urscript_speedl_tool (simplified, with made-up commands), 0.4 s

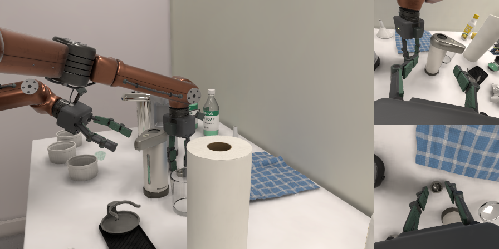R -27 501 1056, 0 100 -1, 74 0 -67, 52. L -202 365 967, 89 41 -20, -22 0 -98, 103. Camera 531, 0 32 95, 100 1 0

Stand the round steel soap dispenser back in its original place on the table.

right: speedl(in_tool([-0.001, 0.001, -0.140, 0.01, 0.00, -0.09]), a=5)
right: rq_move(83)
left: speedl(in_tool([0.000, 0.000, 0.000, 0.00, 0.00, 0.00]), a=5)
left: rq_move(64)
